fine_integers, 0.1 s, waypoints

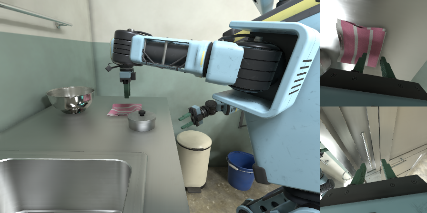R 471 -7 815, 22 92 -33, -12 -31 -94, 45. L 635 241 982, 0 -1 -100, 78 -62 0, 40. Base. Camera -118 658 1205, 72 -61 -32, -64 -77 3
47131,-735,81544,-18859,2726,-1283,4524,63511,24097,98174,28268,13611,-101,3989,0,0,0

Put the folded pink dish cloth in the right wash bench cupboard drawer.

48665,1585,80330,-17954,3066,-858,4524,64537,24730,98026,28101,14141,-86,3989,74,-23,2
